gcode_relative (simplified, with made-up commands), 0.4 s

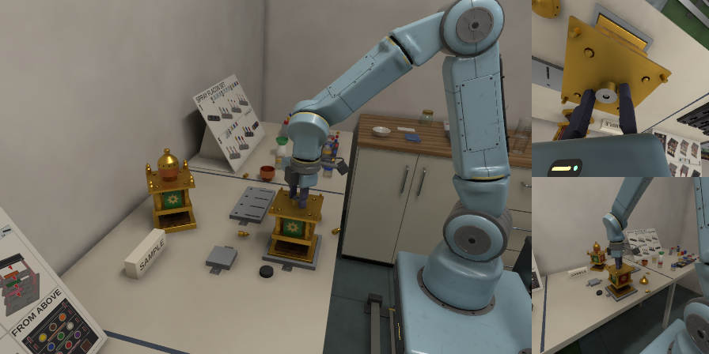R 439 8 153, 1 -2 -100, -64 77 -2, 36. Base. Camera 347 724 590, 22 -86 -46, -96 -26 3

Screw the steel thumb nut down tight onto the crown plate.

G91 G1 X-4.8 Y-10.5 Z-0.1 A0.0 B0.1 C41.7 S36.1
